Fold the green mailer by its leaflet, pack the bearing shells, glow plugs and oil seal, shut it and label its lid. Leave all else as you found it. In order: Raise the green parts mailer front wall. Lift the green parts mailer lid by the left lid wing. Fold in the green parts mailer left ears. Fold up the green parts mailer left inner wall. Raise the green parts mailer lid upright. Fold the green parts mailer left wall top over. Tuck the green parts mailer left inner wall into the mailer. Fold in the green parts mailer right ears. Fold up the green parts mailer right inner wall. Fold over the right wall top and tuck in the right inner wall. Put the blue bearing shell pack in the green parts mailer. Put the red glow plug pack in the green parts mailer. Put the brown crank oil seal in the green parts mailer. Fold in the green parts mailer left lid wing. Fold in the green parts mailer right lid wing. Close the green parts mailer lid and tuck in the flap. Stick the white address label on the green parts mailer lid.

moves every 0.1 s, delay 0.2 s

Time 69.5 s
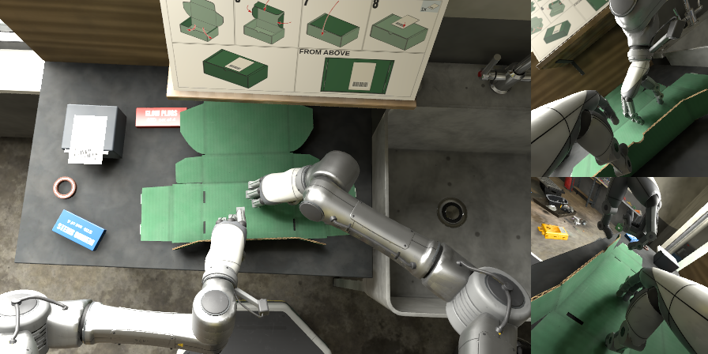C578 R509766294499600501400499497068t512509634i525593636m506593635r488594631e593695238 L487747274502597526490526404023t515477622i517421623m506453580r489456571e395705229

R500509494513500501500 L479502543498491501500t497511509i500490509e498489513
R500510493517500502500i500501500 L478501544498491502500t498509507i500491508e500488514
R501510492518500503500t501504500m501500499 L478501544498491502500t498512504i500489505e501488514
R502510493516500502500t500501500i500503500 L479503545498491502500i500489502e504490515
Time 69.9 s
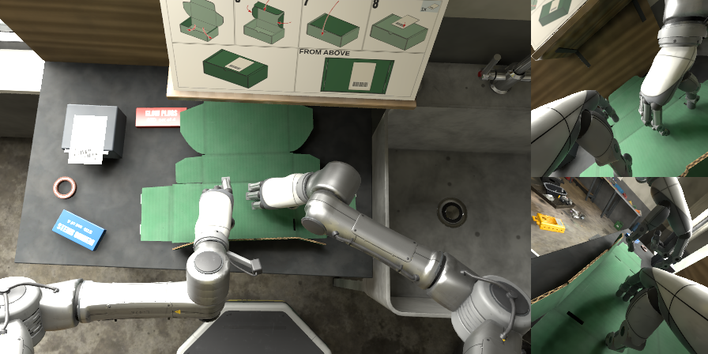C578 R508766293497599514400498496067t512510634i525592635m505593636r489594631e596697234 L479748291498597522501522403043t512490631i516408632m506453580r489456571e394700235

R501509495513500501500t500498500 L481505546498491501500e508491515
R500509496511500500500t499497500i501503501 L483508546498491501500t499504500e513493516
R501509496511500500500t499497500i501504501 L485511546498491502500e518494517
R501509495514500501500t499497500 L487513546498492502500e523495518
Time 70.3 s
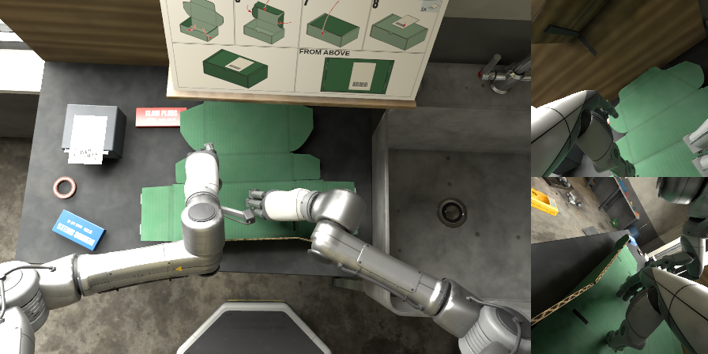C578 R508766292492594533400493495064t512512634i524591635m506593635r489594631e600702223 L471749309493598518512519403059t510500634i516396636m506453580r489456571e396696241

R502510495516500501500t499497500i502506501 L489513546498492501500e526495517
R501509497511500500500 L489513542498492501500e528495516
Rt499496500i503506500 L490512537499493501500e528495515
Ri504507500 L492509530500494501500e524496513
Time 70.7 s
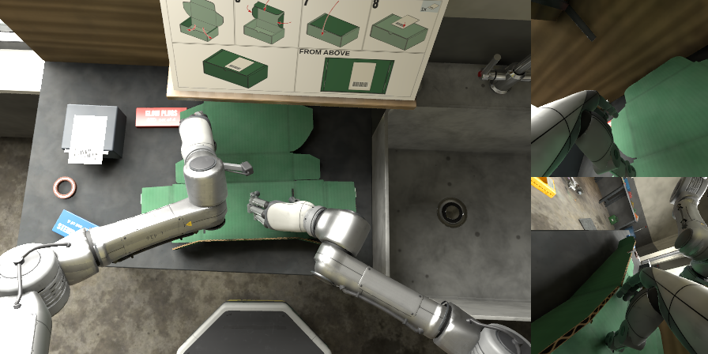C578 R508767291487584553401490491065t512510634i523591635m506593635r489594631e602707213 L465755331489599512525515404062t510502634i516396635m506453580r489456571e404693248

L494507522500496501500
Rt499495500i505507500 L497504512500498501500
R500508499i505508500
hold
